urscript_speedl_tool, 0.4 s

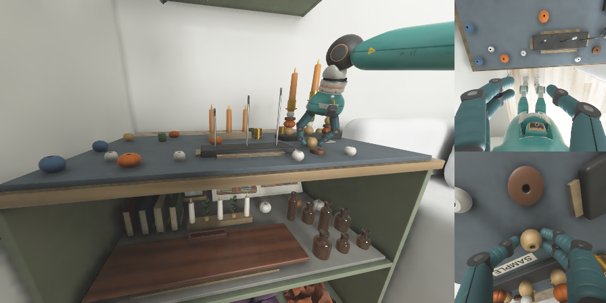R 273 96 477, -2 96 29, -96 -10 27, 32, tips 0 -25 145, 12 24 147, -12 24 147. L -74 -192 310, 0 100 0, 100 0 7, 52, tips 0 35 146, 12 -34 147, -12 -34 147. Base. Head -4 16. Camera 131, 0 27 96, 100 0 0

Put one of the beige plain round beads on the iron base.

speedl(in_tool([0.000, 0.000, 0.000, 0.00, 0.00, 0.00]), a=5) # right
rq_move(230) # right
set_thumb([0.000, 0.033, -0.011]) # right
set_index([0.000, -0.026, -0.008]) # right
set_middle([0.000, -0.027, -0.008]) # right
speedl(in_tool([0.000, 0.000, 0.000, 0.00, 0.00, 0.00]), a=5) # left
rq_move(150) # left
set_thumb([0.000, 0.000, 0.000]) # left
set_index([0.000, 0.000, 0.000]) # left
set_middle([0.000, 0.000, 0.000]) # left
set_base([0.000, 0.000, 0.000])
set_head([0.00, 0.00])
